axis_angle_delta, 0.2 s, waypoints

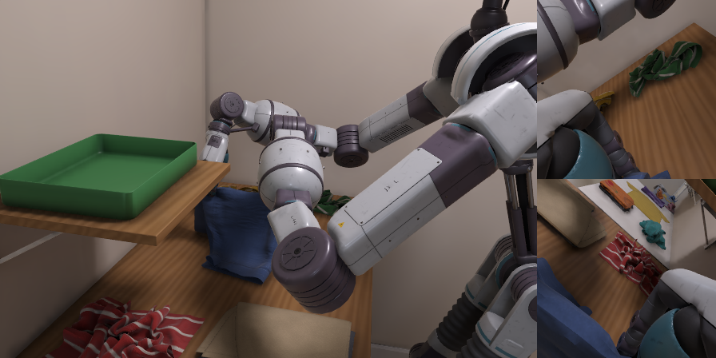R 730 -98 179, 15 0 -99, 0 100 0, 3, tips 22 35 153, 29 58 153, 7 60 154. L 517 -115 176, 10 2 -99, -19 98 0, 2, tips 20 -37 153, 29 -59 154, 6 -60 154. Base. Camera 296 1103 669, 20 -92 -33, -97 -23 4

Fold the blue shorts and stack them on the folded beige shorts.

right position: -0.9 0.2 2.9; rotation: -0.02 -1.00 0.07 0.6; gripper: 0.0; thumb: 0.3 3.5 -1.2; index: -0.1 -1.9 -0.9; middle: 0.0 -1.0 -0.5
left position: -0.9 0.1 2.9; rotation: 0.27 -0.65 -0.71 0.7; gripper: 0.0; thumb: 0.6 -3.5 -1.3; index: -0.1 2.1 -1.0; middle: 0.1 1.1 -0.6
base: 0.0 0.0 0.0
